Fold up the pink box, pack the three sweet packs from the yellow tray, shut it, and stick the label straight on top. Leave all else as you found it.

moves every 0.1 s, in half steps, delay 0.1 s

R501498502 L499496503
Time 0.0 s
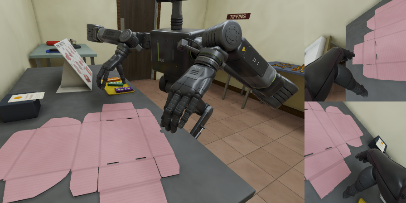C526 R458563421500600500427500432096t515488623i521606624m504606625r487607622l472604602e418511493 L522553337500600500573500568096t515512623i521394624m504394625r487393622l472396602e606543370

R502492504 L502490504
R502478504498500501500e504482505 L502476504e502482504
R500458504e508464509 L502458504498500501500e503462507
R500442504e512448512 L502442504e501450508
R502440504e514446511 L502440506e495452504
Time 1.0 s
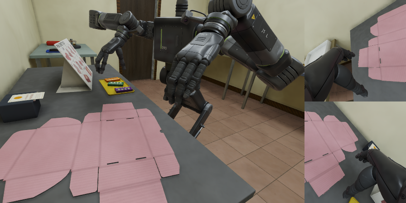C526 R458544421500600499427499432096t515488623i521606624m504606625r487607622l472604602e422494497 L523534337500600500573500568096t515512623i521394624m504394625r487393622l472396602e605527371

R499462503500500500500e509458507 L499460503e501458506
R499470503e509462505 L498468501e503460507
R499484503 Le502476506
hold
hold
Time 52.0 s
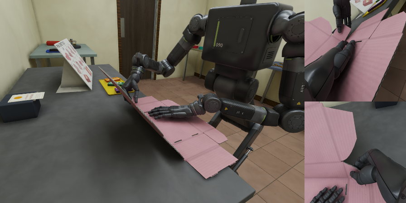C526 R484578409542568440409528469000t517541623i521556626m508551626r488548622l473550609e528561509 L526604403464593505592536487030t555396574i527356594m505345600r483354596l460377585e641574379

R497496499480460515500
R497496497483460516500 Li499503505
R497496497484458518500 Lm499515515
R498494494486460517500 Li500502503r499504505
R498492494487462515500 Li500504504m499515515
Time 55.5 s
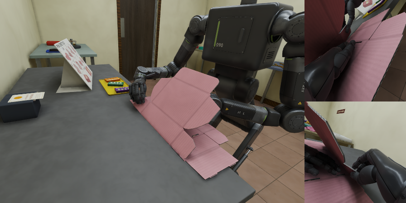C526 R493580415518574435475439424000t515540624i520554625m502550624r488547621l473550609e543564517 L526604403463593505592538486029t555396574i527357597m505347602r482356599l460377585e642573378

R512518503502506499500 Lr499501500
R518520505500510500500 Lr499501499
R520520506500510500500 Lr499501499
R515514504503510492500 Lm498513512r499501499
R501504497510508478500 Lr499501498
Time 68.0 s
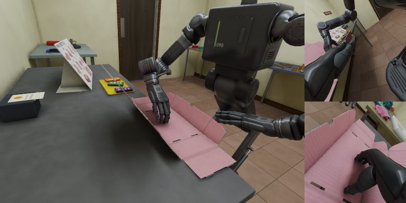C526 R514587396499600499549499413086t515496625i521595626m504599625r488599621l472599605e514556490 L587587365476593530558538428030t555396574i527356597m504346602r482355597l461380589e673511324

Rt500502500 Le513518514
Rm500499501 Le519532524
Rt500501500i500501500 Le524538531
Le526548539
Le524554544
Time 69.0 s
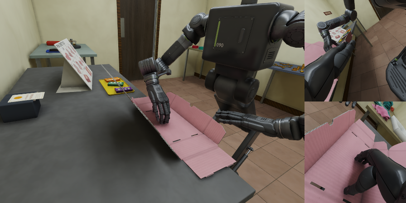C526 R514587396499600499549499413087t515496624i521597626m504599625r488599621l472599605e514556490 L587588365476593530558538428030t555396574i527356597m504346602r482355597l460379588e682532341

hold
hold
hold
Lt501500500l500500499
Lt513510506i499506507m500503504
Lt523535522i497515515m500513511r501506507l501499499
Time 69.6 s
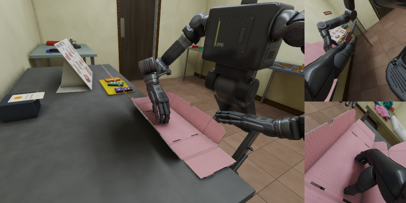C526 R514587396500600498549499413087t515496624i521597626m504599624r488599621l472599605e514556490 L587588364476593530558538428030t557397575i527357597m504346602r482355597l461380589e682537347

Lt510565540i495529523m500527519r503516515l503503503
Lt474585543i496529519m500537517r504524518l507507507
Lt445580527m500529511r504529516l508509508
Lt451547510i499510505m500518505l507510507
Lt473526498m500508501r501512504l504506504
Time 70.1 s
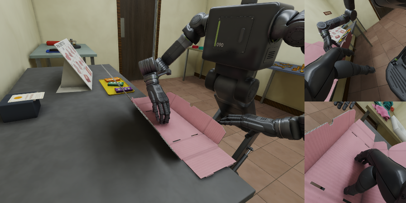C526 R514587396499600498549499413087t515496624i521597626m504599624r488599621l472599605e514556490 L587587365476593530558538428092t536496626i522391623m504388625r487386619l469389598e682537347

Lt492511497l502504503
L498494494t493499500i500503501m499505500r500505501l501504503
L496472471501496497500t495489501i500507501m499509500r500510500l501507504
L492448447503492497500t496485500i500511500m500512500r500512500l501509505
L487432425505490496500t499489500m500512500r500511500l501508504
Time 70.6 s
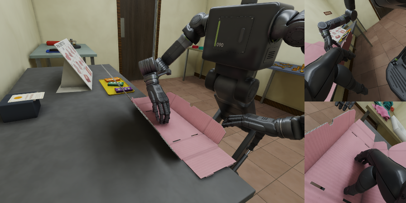C526 R514587396499600498549499413087t515496624i521597626m504599624r488599621l472599605e514556490 L587584361477593530559538429086t516502625i521402627m504400625r488400622l472400605e682535345

L480428419506488493500t500491499i500505498m500512500r500512500l500507503
L465432415506486493500t500495500i500507499m500512500r500512500l500509503
L449444417506486493500t500495500i500511500m500506500r500510500l500510502
L424470430505486491500t500495500i500506500m500505500r500505500
L405492441505486491500i500505500m500503500l500504500
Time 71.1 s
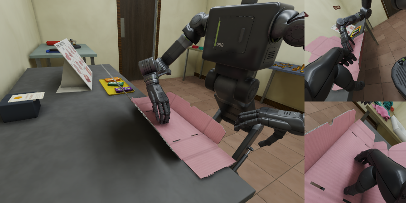C526 R514587396499600498549499413087t515496624i521597626m504599624r488599621l472599605e514556490 L579569341478592532568538438059t515490624i521417625m504416625r488418622l472415610e673531333

L395510450505488491500t500497500m500501500r500501500
L392516453503488492500t500488499i500508500m500504500
L391520456503490492500t500497500i500502500m500502500
L391522456501490493500t500502500i500499500m500501500
L390526458501490493500m500499500
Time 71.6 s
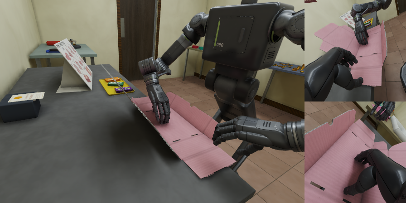C526 R514587396499600498549499413087t516496624i521597626m504599624r488599621l472599605e514556490 L554572329482592534577535446045t515482624i521422625m504421625r488419622l472417610e647540326

L393526459501490493500
L392532462501492493500
L398534470501494493500
L419538498500494496500
L443536525
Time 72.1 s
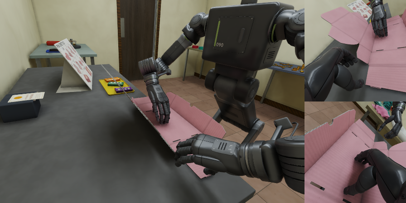C526 R514587396500600499549499413087t516496624i521597626m505599624r488599621l472599605e514556490 L531578320485593535582531452051t515486624i521420625m504420625r488419622l472417609e623543326

L461530545
L472520547
L483510531
L493504514
hold
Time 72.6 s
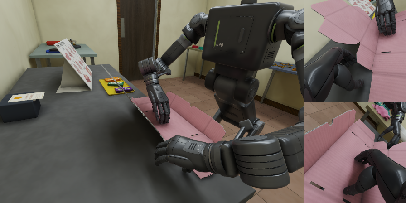C526 R514587396500600499549499413087t516496624i521597626m505599624r488599621l472599605e514556490 L521585328485593534583530453051t515486624i521420625m504420625r488419622l472417609e616547330

hold
L503498501
L520492511501500502500
L540484522502500504500e559504494
L554472540506498508500e583508496
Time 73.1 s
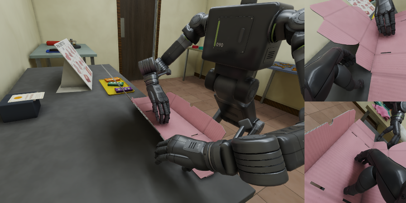C526 R514587396500600499549499413087t516496624i521597626m505599624r488599621l472599605e514556490 L524584330485593534583531453051t515486624i521420625m504420625r488419622l472417609e621547330

L556464554507496512500
L539466575507494512500
L514470588506492508500
L488486592503480503500
L468498588500470500500i501498500
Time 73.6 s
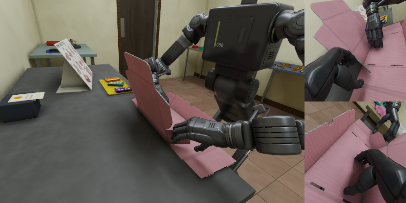C526 R514587396500600498549499413087t516496624i521597626m505599624r488599621l472599605e514556490 L533577344476590537582539458050t515486624i521421625m504420625r488419622l472417609e636550332

L458506573500472500500
L454510555501482502500i501497500
L470510531i500499500
L489506509i499500500
L514494483500504500500m500499500
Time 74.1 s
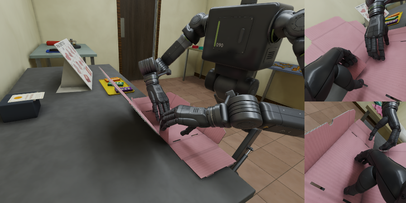C526 R514587396500600498549499413087t515496624i521597626m505599624r488599621l472599605e514556490 L524578359469589533588540474051t515486624i521419625m504420625r488419622l472417609e636555337

L531490460499510498500i500501500
L539492429499522498500
L538498407499532498500
L532504397498534501500
L528510405497534503500
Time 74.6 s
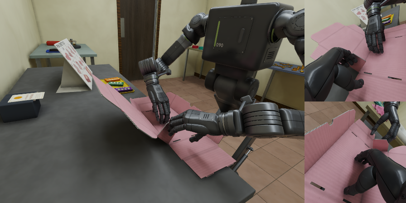C526 R514587396500600498549499413087t515496624i521597626m505599624r488599621l472599605e514556490 L533577345475590537583539460051t515486624i521420625m504419625r488419622l472417609e637548331

L539508429492540508500
L553502457488546512500
L564498481484548513500
L570498496485548515500
L581504515487546515500
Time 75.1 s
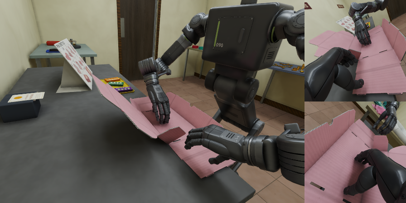C526 R514587396500600498549499413087t516496624i521597626m505599624r488599621l472599605e514556490 L545578332480591537559541430051t515486624i521420625m504419625r488419622l472417609e636545327

L592510530486544513500
L601516541485540511500
L601520546487536510500
L602526549489532509500
L599528548488528507500e585464509
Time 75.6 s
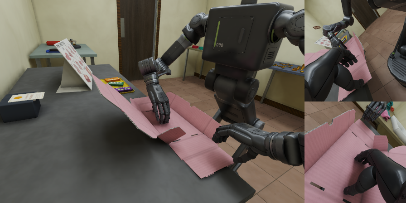C526 R514587396500600498549499413087t516496624i521597626m505599624r488599621l472599605e514556490 L569581340482593532526536411051t515486624i521420625m504419625r488419622l472417609e653541329

L591530550490524507500
L573528549492520506500
L535522550
L499512548
L484504533
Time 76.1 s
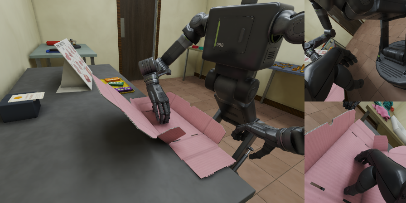C526 R514587396499600498549499413087t515496624i521597626m504599624r488599621l472599605e514556490 L587588352481594528510531405051t515486624i521420625m504419625r488419622l472417609e666536331

L489500514
hold
hold
L480498504
L461496506
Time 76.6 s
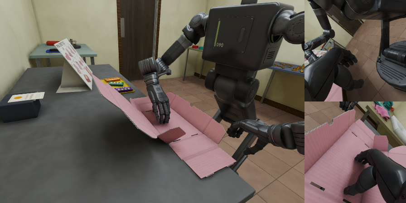C526 R514587396499600498549499413087t515496624i521597626m504599624r488599621l472599605e514556490 L585588355482594529510531405052t515486624i521420625m504419625r488419622l472417609e665537332

L441484489504502500500
L431472467509502500500
L421468464512502502500
L413470481512502502500
L412476508509508500500
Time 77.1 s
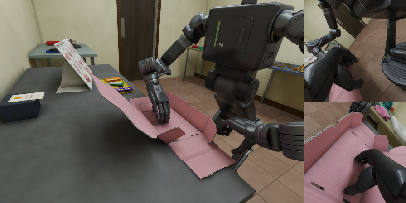C526 R514587396499600498549499413087t516496624i521597626m504599624r488599621l472599605e514556490 L568583350481592536508538408052t515486624i521420625m504419625r488419622l473417609e648545330

L412480529506514499500
L424486550503522501500
L439492566500526500500l499500499
L458498568500524500500
L474500561500516500500
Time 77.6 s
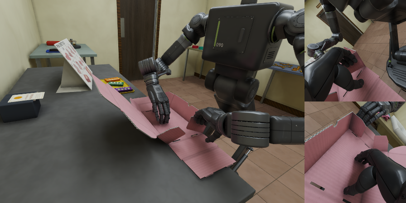C526 R514587396500600498549499413087t516496624i521597626m504599624r488599621l472599605e514556490 L552580363488590541492540409051t515486624i521420625m504420625r488420622l472418609e625551332

L488500538l500499500
L497500512
L508500477500494500500
L518500451500488500500i500498500
L543502429500478500500
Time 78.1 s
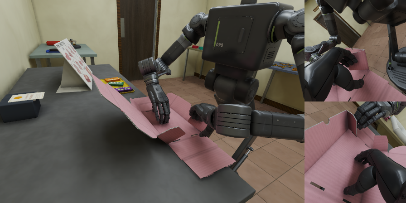C526 R514587396500600498549499413087t516496624i521597626m504599624r488599621l472599605e514556490 L551580365489590541491540409051t515486624i521420625m504419625r488420622l472417609e624551333

L563508420500470500500
L576512419507468497500e605470485
L575512422515468495500
L563510425529468496500
L550510430538468497500
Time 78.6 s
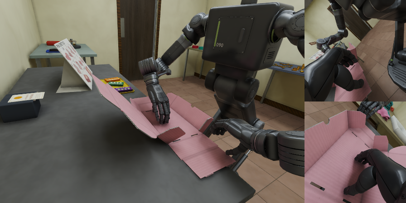C526 R514587396499600498549499413088t515496624i521597626m504599624r488599621l472599605e514556490 L567582346480588543514546413052t515486624i521419625m504419625r488420622l473417609e645546330

L543512438539466500500
L542516447534462503500
L543522458528456505500
L543526464524454505500
L537526475520456506500
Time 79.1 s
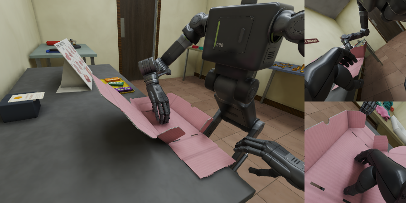C526 R514587396500600498549499413088t515496624i521597626m504599624r488599621l472599605e514556490 L579586331457570557539571442052t515486624i521419625m504419625r488420622l473417609e659546336

L530524485514460507500e549506538
L517516493509474505500e533504525
hold
L496502500500498500500
hold
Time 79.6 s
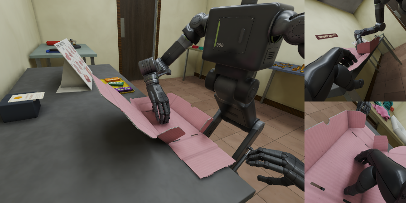C526 R514587396500600498549499413088t515496624i521597626m504599624r488599621l472599605e514556490 L583589329444564553546577456052t515486624i521419625m504419625r488420622l473417609e665547341

hold
L497526503507500506500
L494554507515500513500
L491578510519500518500
L489580509517500519500
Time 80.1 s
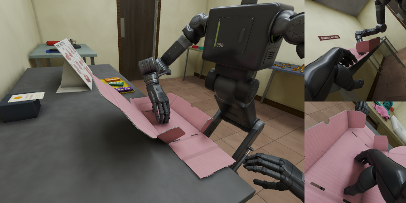C526 R514587396499600498549499413088t515496624i521597626m504599624r488599621l472599605e514556490 L582597330439555557540583462052t515486624i521419625m504419625r488419622l473417609e657554343

L483570521513500516500
L472544541508500509500
L468514551
L473482542498502496500e537500519
L481454526496502495500e553486506
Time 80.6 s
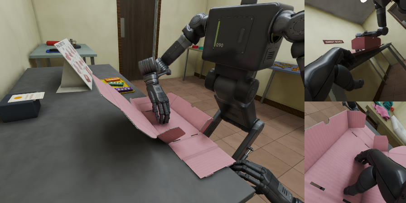C526 R514587396500600498549499413088t515496624i521597626m504599624r488599621l472599605e514556490 L577607338435547561534589468052t515486624i521419625m504419625r488419622l473417609e646561347

L488434512495504493500
L491426510495504493500
L489422509492506491500
L488420507486508489500r500499500
L486412504479512481500e545444459
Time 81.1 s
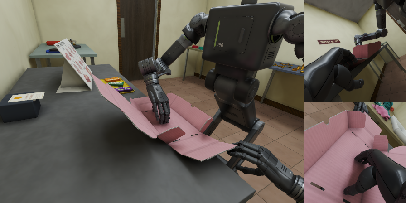C526 R514587396499600498549499413088t515495624i521597626m504599624r488599621l472599605e514556490 L575589341442556560539583460051t515486624i521419625m504420625r488420622l473417609e661554346

L487408501472514475500e541426443
L487410501468514470500
L483414512463512470500
L471420534463508470500
L462428558464506472500
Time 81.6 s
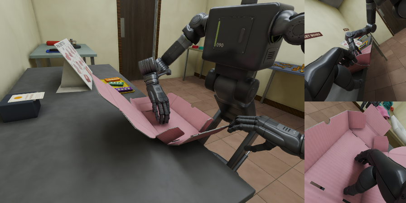C526 R514587396499600498549499413088t516495624i521597626m504599624r488599621l472599605e514556490 L572568344465582545550557435051t515486624i521419625m504421625r488419622l473417609e668534332

L454438575465508474500
L451450578468508477500m499498500
L450464576475510483500
L464478553484508489500
L493488499497502497500
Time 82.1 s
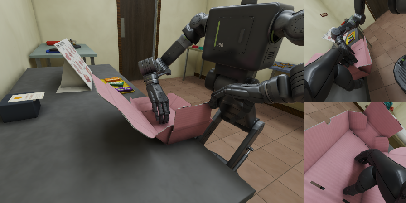C526 R514587396499600498549499413088t516496624i521597626m503599624r488599621l472599605e514556490 L563558360483596524552529420052t515486624i521419625m504420625r488419622l473417609e656530323

L523496447508496503500
L539502413514494507500
L544512405517496510500m499499501
L542530406521498513500
L535552411522498515500e516518517
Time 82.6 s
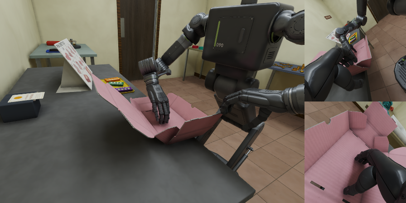C526 R514587396499600498549499413088t516495624i521597626m503598624r488599621l472599605e514556490 L571560343477591533552541425052t515486624i521419625m503419626r488419622l473417609e665525325

L525570422522500515500m501501499
L514578431521500513500
L499574444518500512500
L493560459515500509500
L493534479
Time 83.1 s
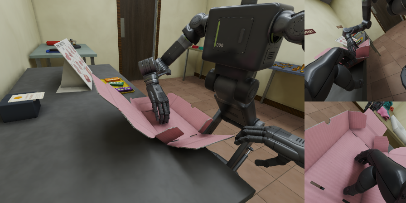C526 R514587396499600498549499413088t516495624i521597626m503598624r488599621l472599605e514556490 L573575328467582547547557432052t515486624i521419625m504420625r488419622l473417609e661536328

L498512494
hold
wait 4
L496498502
hold
hold
